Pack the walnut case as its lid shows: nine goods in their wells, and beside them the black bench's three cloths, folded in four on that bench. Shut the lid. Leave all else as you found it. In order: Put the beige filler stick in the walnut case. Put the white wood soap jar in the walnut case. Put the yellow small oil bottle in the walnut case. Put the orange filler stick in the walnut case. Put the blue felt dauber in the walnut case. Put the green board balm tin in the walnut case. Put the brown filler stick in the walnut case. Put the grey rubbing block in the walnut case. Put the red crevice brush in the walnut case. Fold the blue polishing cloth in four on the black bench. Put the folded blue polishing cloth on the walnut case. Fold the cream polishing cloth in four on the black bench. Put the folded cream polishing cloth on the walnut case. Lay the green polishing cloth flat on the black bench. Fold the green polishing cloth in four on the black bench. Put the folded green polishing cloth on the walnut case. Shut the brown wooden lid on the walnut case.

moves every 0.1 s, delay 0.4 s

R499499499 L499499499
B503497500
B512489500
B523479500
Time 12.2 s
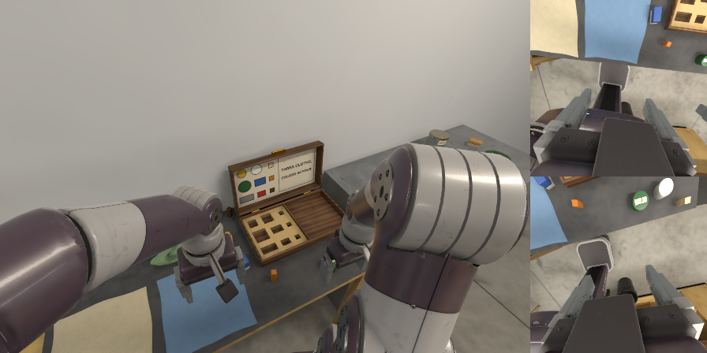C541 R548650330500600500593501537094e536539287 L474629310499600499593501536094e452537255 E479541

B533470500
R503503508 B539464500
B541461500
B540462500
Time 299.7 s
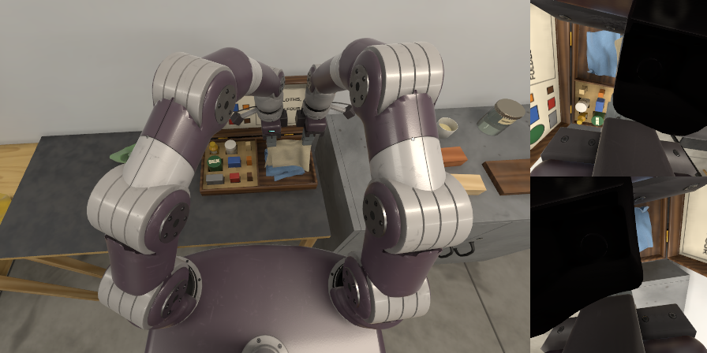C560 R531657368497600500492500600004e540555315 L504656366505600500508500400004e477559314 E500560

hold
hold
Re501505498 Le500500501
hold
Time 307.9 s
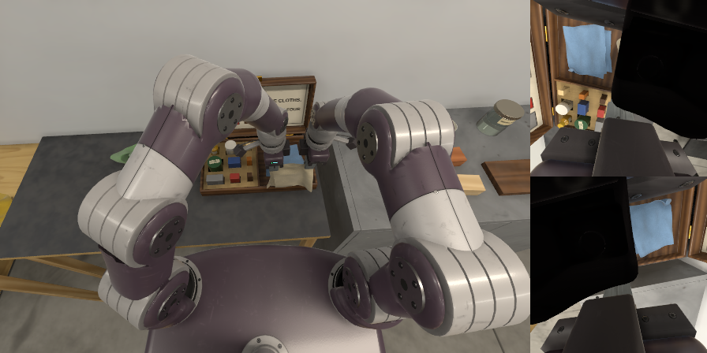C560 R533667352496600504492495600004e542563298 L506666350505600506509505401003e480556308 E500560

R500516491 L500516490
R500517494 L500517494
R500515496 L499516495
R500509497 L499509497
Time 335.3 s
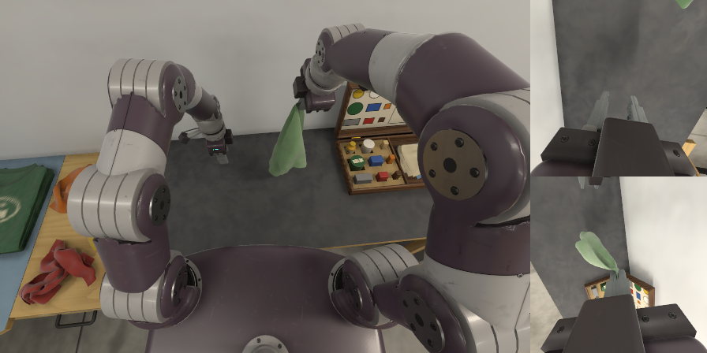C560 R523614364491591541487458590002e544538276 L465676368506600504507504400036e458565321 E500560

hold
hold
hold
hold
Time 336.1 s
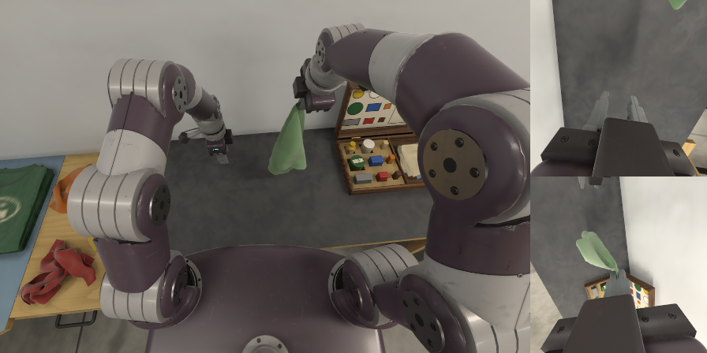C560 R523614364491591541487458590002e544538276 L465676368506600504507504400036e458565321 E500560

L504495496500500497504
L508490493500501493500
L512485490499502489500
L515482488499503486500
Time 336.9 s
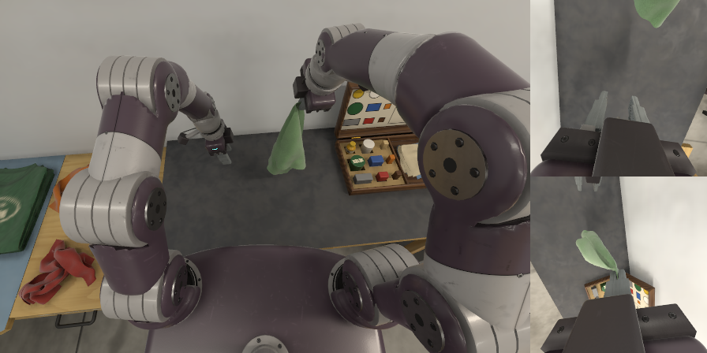C560 R523614364491591541487458590002e544538276 L470671364520598503505502400040e456561318 E500560

L523481490499501482500
L523482491500500482500
L523483492500500483500
L522484493500501484500
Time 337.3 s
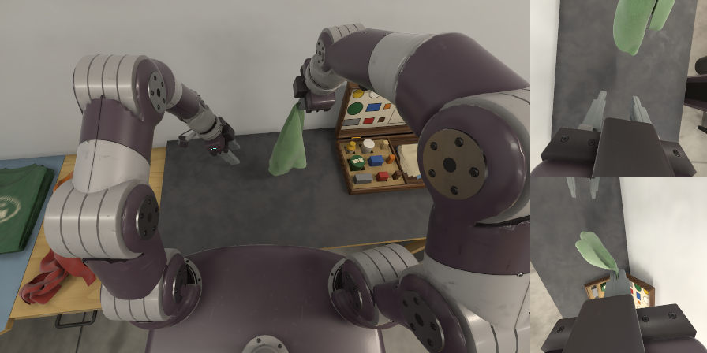C560 R523614364491591541487458590002e544538276 L479662360544590502502501400045e453558314 E500560

L517486494500501487500
L512489496500500490500
L507494497500500495505
L502498498500500498500
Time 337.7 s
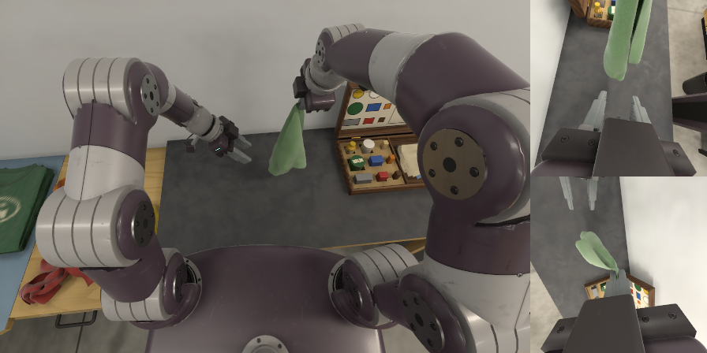C560 R523614364491591541487458590002e544538276 L488656357562578502502500400043e452557312 E500560

hold
L500499499500500500497
hold
hold
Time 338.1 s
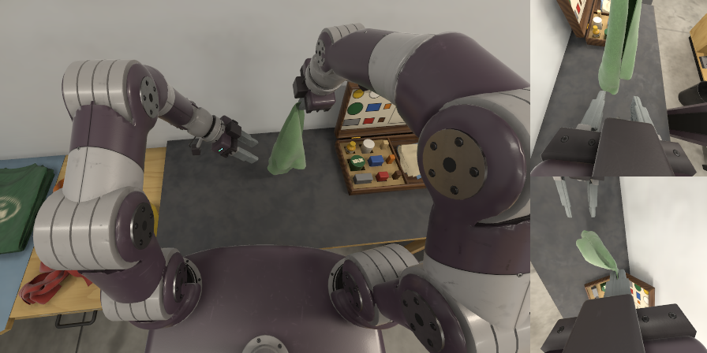C560 R523614364491591541487458590002e544538276 L492652356571571502502500400048e452558311 E500560

hold
L504503496
L509507492
L514510491
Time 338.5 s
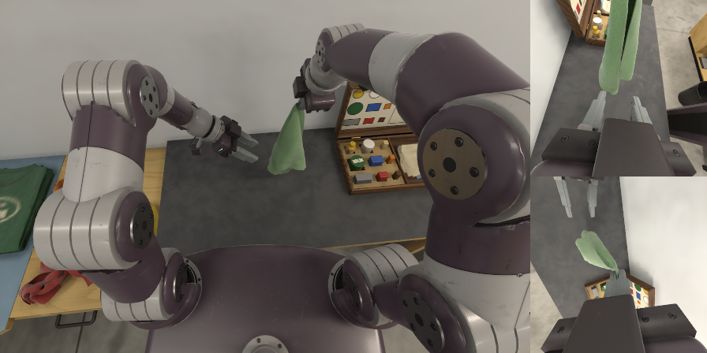C560 R523614364491591541487458590002e544538276 L492652356571570502502500400045e452558311 E500560

L516511490
L515510493
L512506496
L507503498
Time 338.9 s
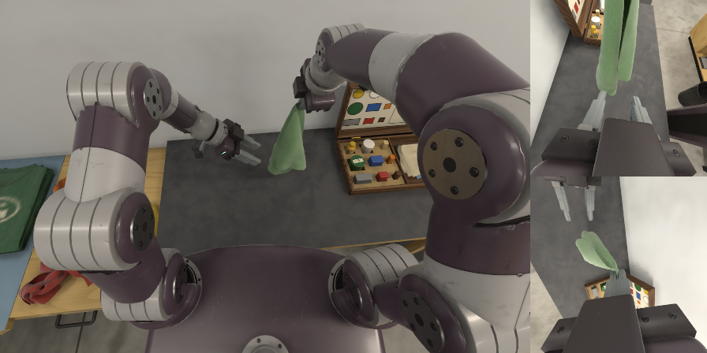C560 R523614364491591541487458590002e544538276 L496655354571570502502500400045e454559311 E500560

hold
hold
hold
hold
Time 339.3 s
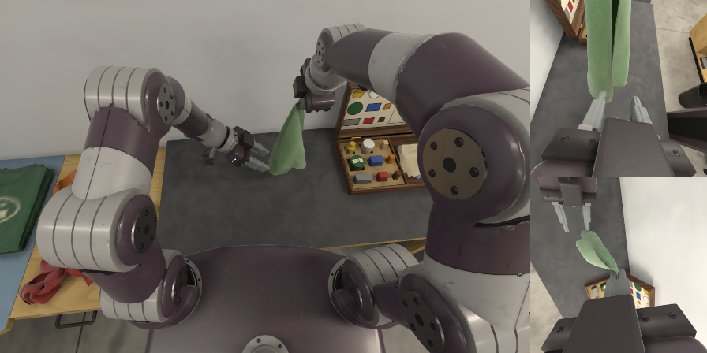C560 R523614364491591541487458590002e544538276 L501659352571571501502500400045e456561312 E500560

hold
L505501499
L510503498
L512503498
L511503498
L511503498
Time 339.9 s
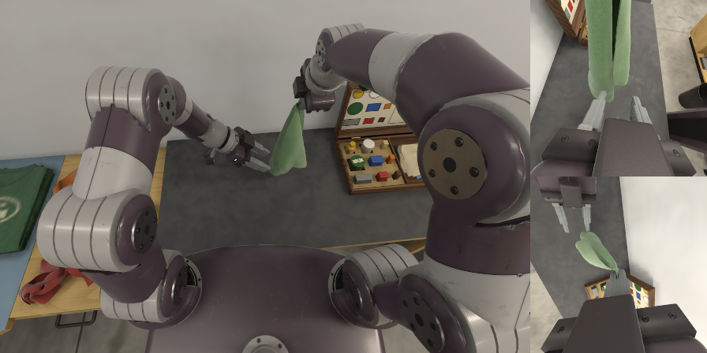C560 R523614364491591541487458590002e544538276 L502659352571571502502500400045e457561312 E500560

L512502499
L512502499500500499500
L510502498
L506501498
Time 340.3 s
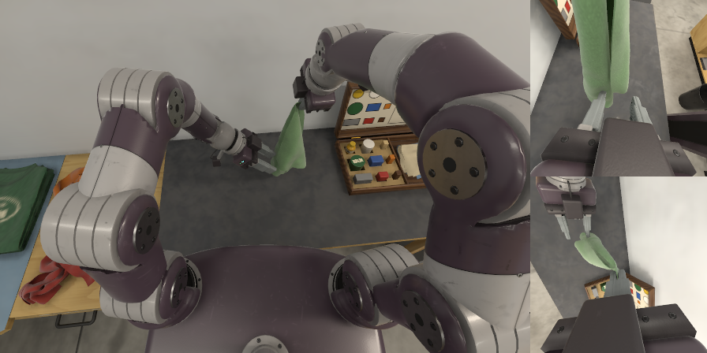C560 R523614364491591541487458590002e544538276 L506661352571571501502500400045e459562313 E500560

hold
hold
hold
hold
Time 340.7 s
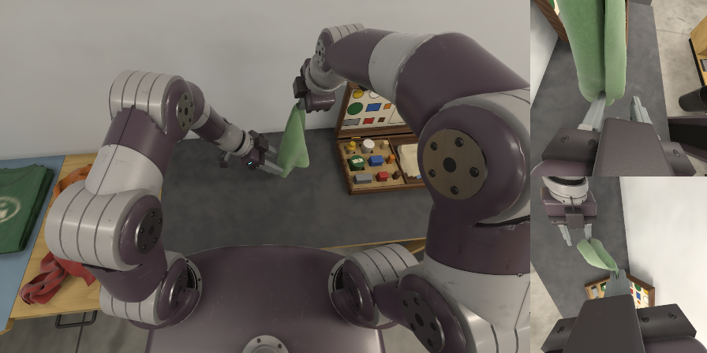C560 R523614364491591541487458590002e544538276 L511662351571570501502500400045e462564313 E500560

hold
hold
hold
hold
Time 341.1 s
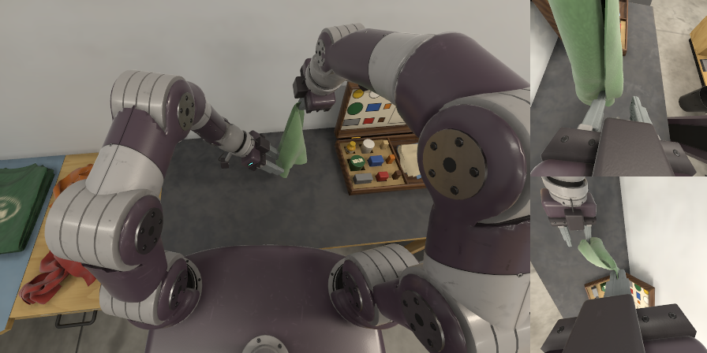C560 R523614364491591541487458590002e544538276 L511662351571570501502500400045e462564313 E500560

hold
hold
hold
hold
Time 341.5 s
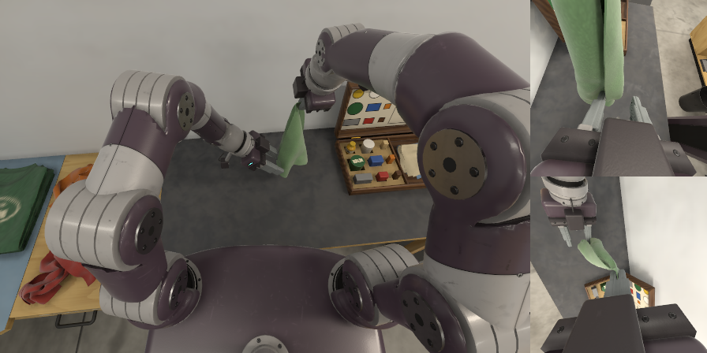C560 R523614364491591541487458590002e544538276 L511662351571570501502500400045e462564313 E500560

hold
hold
hold
hold
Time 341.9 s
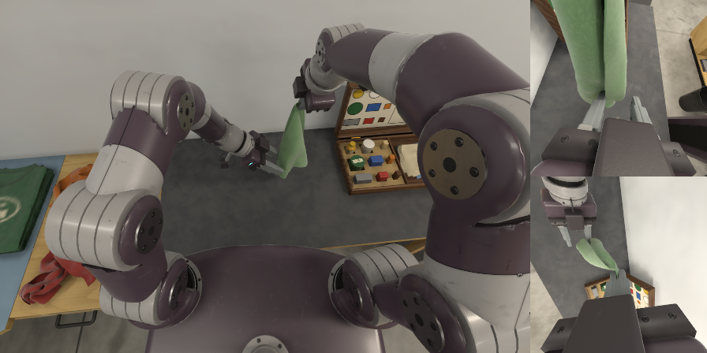C560 R523614364491591541487458590002e544538276 L511662351571570501502500400045e462564313 E500560

hold
hold
hold
hold
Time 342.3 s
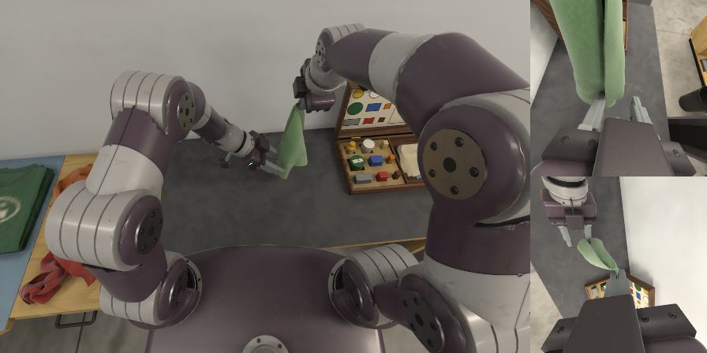C560 R523614364491591541487458590002e544538276 L511662351571570501502500400045e462564313 E500560

hold
hold
hold
hold
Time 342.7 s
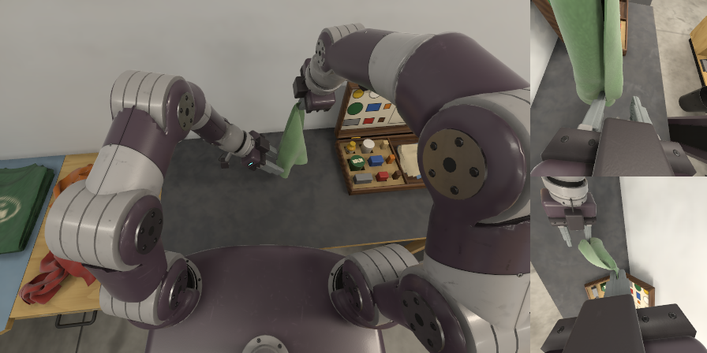C560 R523614364491591541487458590002e544538276 L511662351571570501502500400045e462564313 E500560

hold
hold
hold
hold
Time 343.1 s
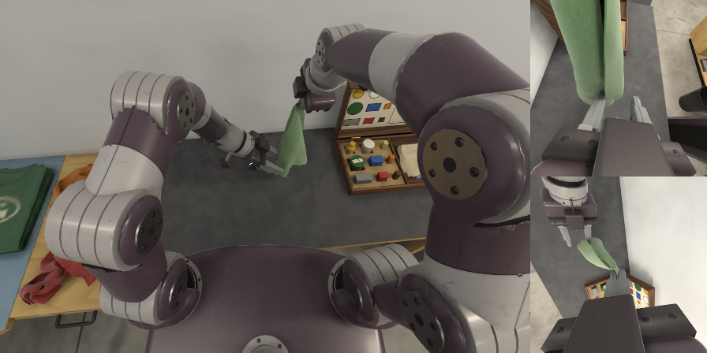C560 R523614364491591541487458590002e544538276 L511662351571570501502500400045e462564313 E500560

hold
hold
hold
hold
hold
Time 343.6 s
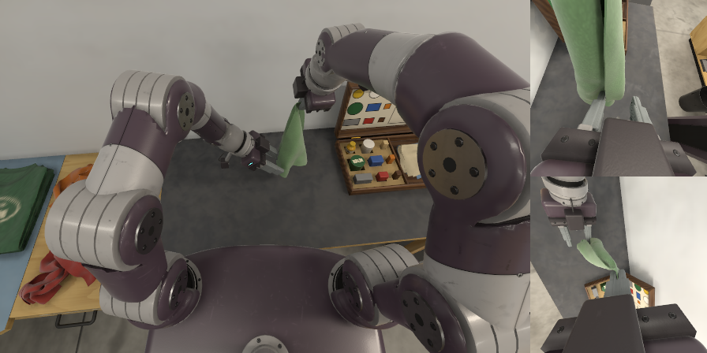C560 R523614364491591541487458590002e544538276 L511662351571570501502500400045e462564313 E500560

hold
hold
hold
L500499496500500500496
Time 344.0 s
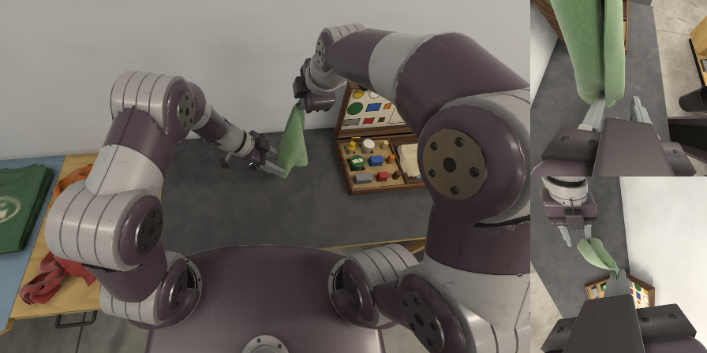C560 R523614364491591541487458590002e544538276 L511662351571570501502500400045e462564313 E500560

L501499492500500500491
L502499490
L502500489501500500494
L501500490
L501500491500500500500
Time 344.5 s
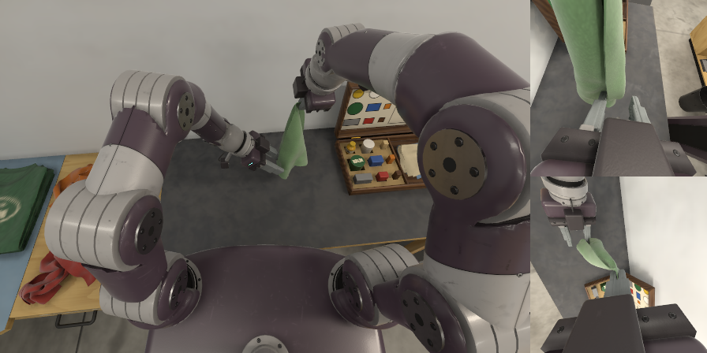C560 R523614364491591541487458590002e544538276 L511662351571570501502500400041e462563313 E500560

L501500493
hold
L500499499
hold
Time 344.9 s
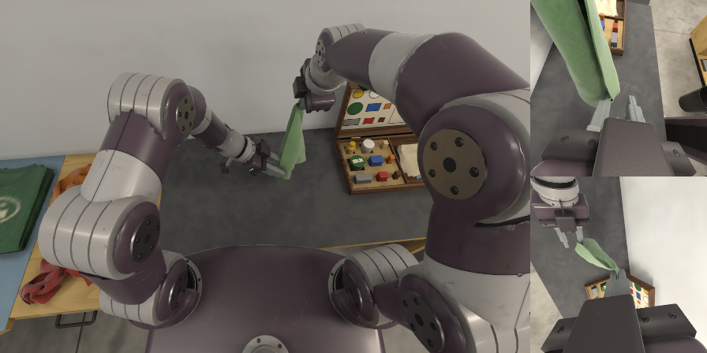C560 R523614364491591541487458590002e544538276 L512662347571570502502501400030e463562310 E500560

hold
hold
hold
hold
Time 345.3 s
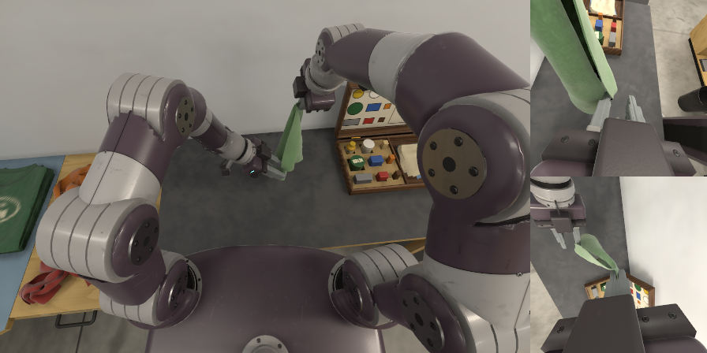C560 R523614364491591541487458590002e544538276 L512662346571570502502500400030e463562310 E500560

hold
hold
hold
hold
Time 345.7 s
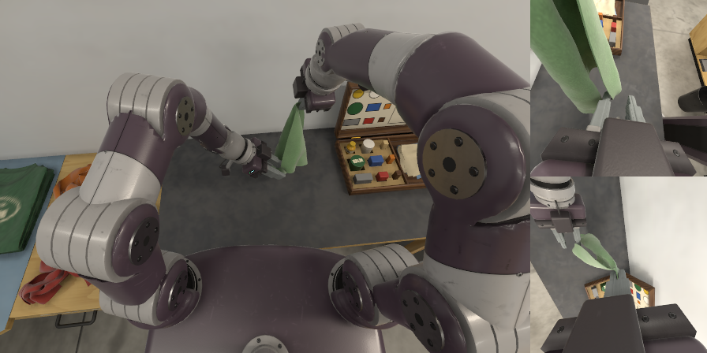C560 R523614364491591541487458590002e544538276 L512662346571570502502500400030e463562310 E500560

hold
hold
hold
hold
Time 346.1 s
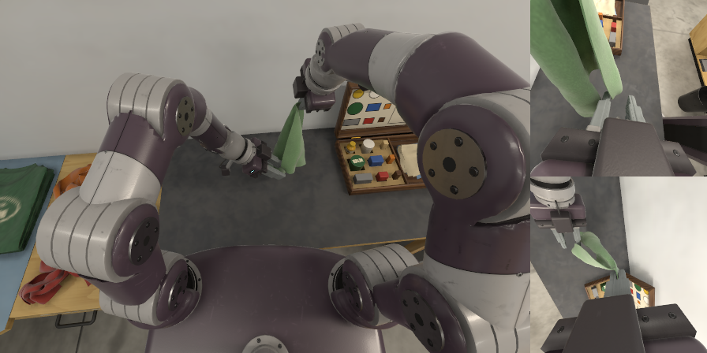C560 R523614364491591541487458590002e544538276 L512662346571570502502500400030e463562310 E500560

hold
hold
L508500501500500500496
L515502503500500500480
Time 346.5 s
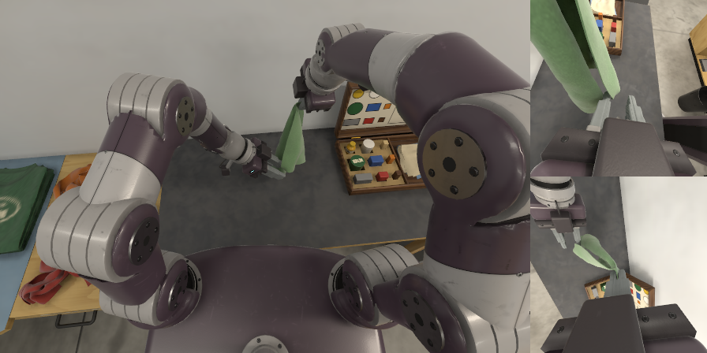C560 R523614364491591541487458590002e544538276 L512662346571570502502500400030e463562310 E500560

L513502503
L507500503500500500491
L502500502
hold
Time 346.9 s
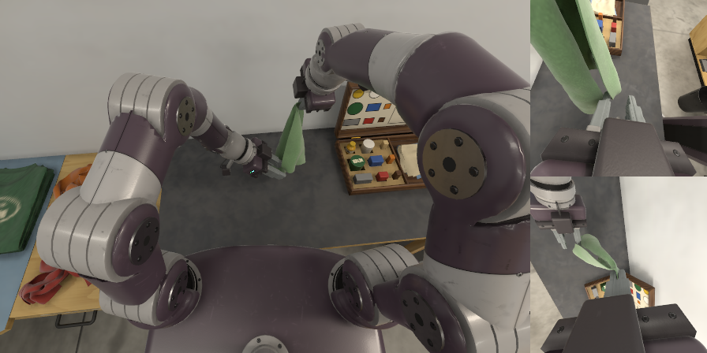C560 R523614364491591541487458590002e544538276 L513662346571570502502500400026e464563310 E500560

L499499500
hold
hold
hold
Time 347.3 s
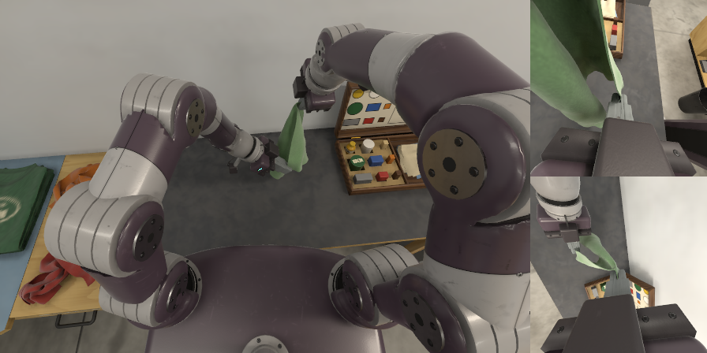C560 R523614364491591541487458590002e544538276 L517663348571570501502500400002e466564311 E500560

hold
hold
hold
hold
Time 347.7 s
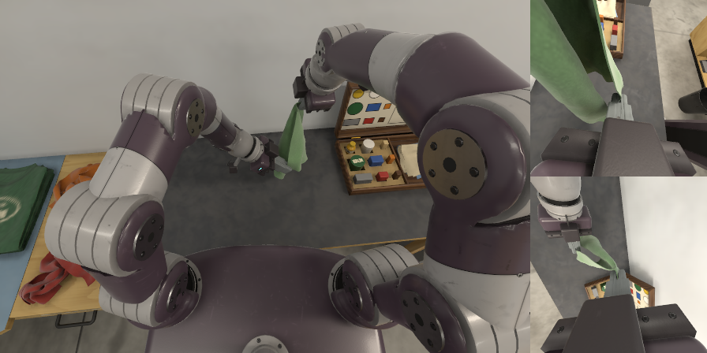C560 R523614364491591541487458590002e544538276 L517663348571570502502500400002e466564312 E500560

hold
hold
hold
hold
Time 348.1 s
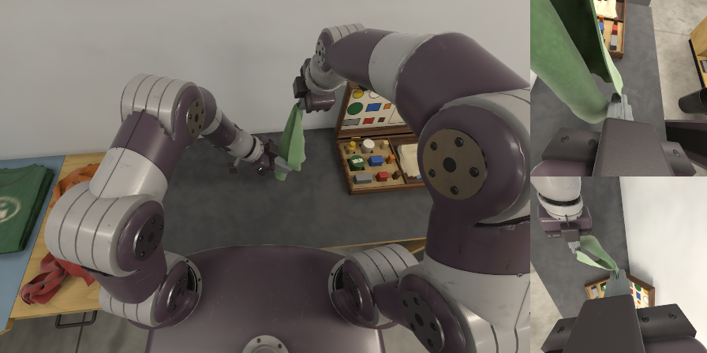C560 R523614364491591541487458590002e544538276 L517663348571570502502500400002e466564311 E500560

hold
hold
hold
hold
